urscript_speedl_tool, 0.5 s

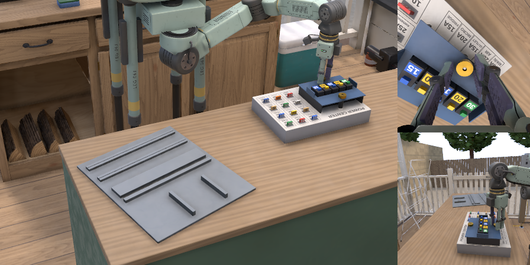R 456 1033 1873, 0 100 0, 43 0 90, 34. Base. Camera 2005, 1 56 83, 100 -2 0

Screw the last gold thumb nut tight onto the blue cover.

speedl(in_tool([-0.002, 0.001, 0.001, 0.01, 0.01, -2.19]), a=5)
rq_move(183)
set_base([0.000, 0.000, 0.000])
